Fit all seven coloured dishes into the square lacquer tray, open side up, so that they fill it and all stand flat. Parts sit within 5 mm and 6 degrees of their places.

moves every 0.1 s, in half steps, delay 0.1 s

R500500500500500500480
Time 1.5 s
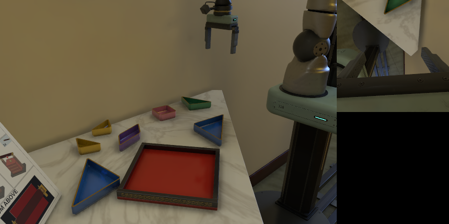C523 R545555533500600500433500575110e620451514

R495508497500502500500
R488520489500506500460
R477540478500514500500
R464558469500522500460
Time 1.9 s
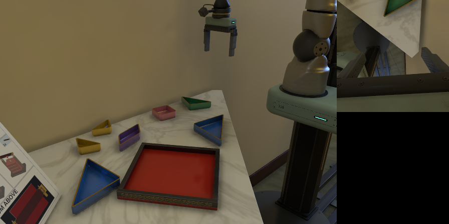C523 R543558531500600500436500577110e618451513

R454574460500526500500
R448586452500528500460
R446592452500530502460
R445594454500530502481
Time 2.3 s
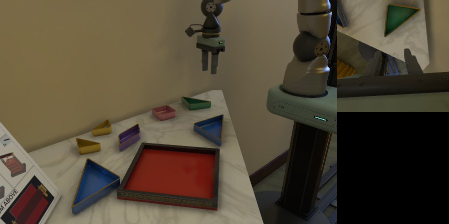C523 R532576522501600500453500588031e599453509

R456584460500526500500
R466572469500520500500
R478552480500512502500
R488534491500506502500
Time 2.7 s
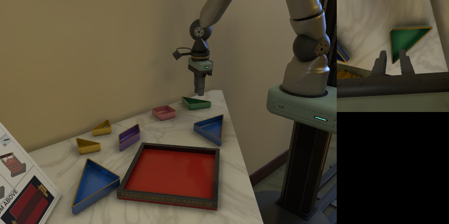C523 R524593514501600500469500595024e577461503

R495518497500504502500
hold
hold
R500502498
R500508498
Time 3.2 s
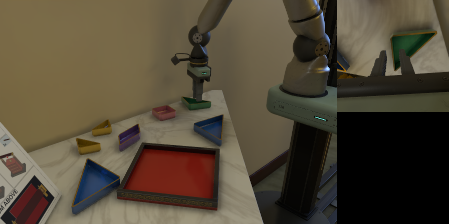C523 R523597513500600500472500596024e573464502

R500514500
R500518500
R498520500
R500516500
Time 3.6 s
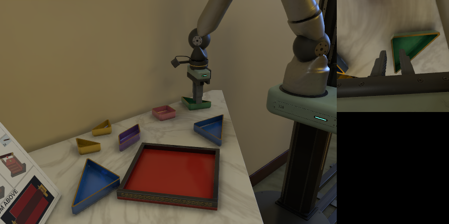C523 R523599513500600500472500596024e570465502

R500512500
R500506500
hold
R500502500
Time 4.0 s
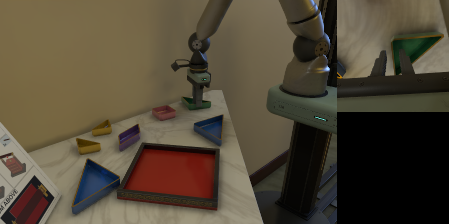C523 R522602513500600500472500596024e568466502

R500502500500500500476
R500500500
hold
hold
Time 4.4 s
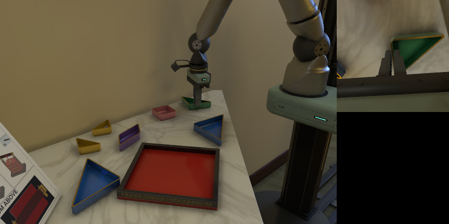C523 R522602513500600500472500596002e568466502

hold
hold
R500484500
R500462500
R500436498500498500500
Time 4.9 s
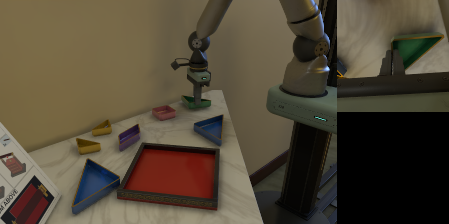C523 R522600513500600500472500596002e569466502

R499416494500492500500
R497408470500474500500
R496416448500454498500
R497442429500436498500
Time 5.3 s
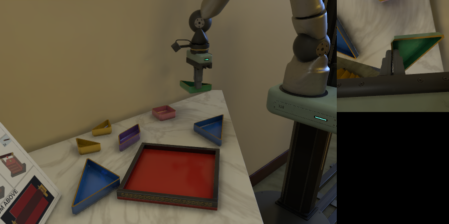C523 R522582509500600500458500591002e583459502

R496470417500424500500
R496488408500418500500
R494498408500416500500
R496502408500416500500
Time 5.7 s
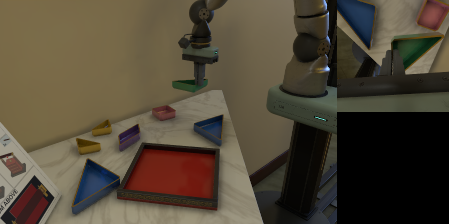C523 R522575490500600500415500552002e589457500

R496500408498416500500
R496500408498418500500
R494500408500418502500
R496500408500416502500
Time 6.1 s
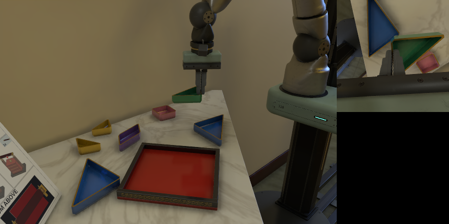C523 R520576470500600500400500491002e585458496

R496500408498416500500
R496500408498418500500
R496500408500418500500
R496504408500418500500
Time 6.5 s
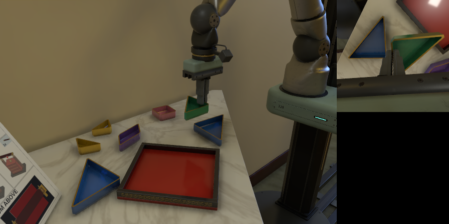C523 R520576449500600500426500433002e580462491

R495510412498420501500
R497516427498434501500
R497520446498450500500
R498522467500468500500
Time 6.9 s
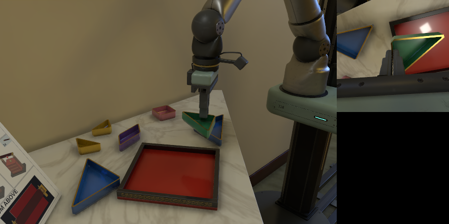C523 R519578432500600500472500404002e572467485

R500518484500486500500
R502510492498496501500
hold
R500500502500500500500
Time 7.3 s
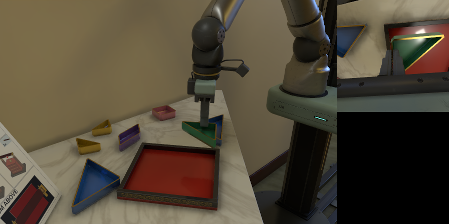C523 R519582428500600500483500401002e569470482

hold
hold
R500506502
R499514504
R501524504
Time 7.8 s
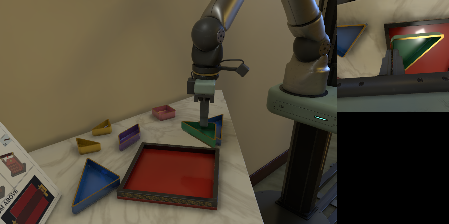C523 R519582428500600500483500401002e569470482

R501532504
R501542502500502500500
R500548500
R500540500
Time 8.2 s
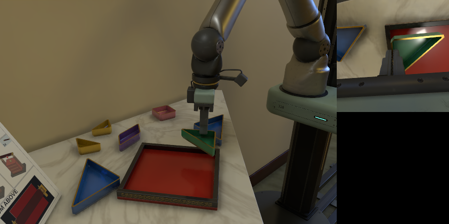C523 R519589429500600500482500402002e566473481

R500526502
R501520502
R502520500
R502518500
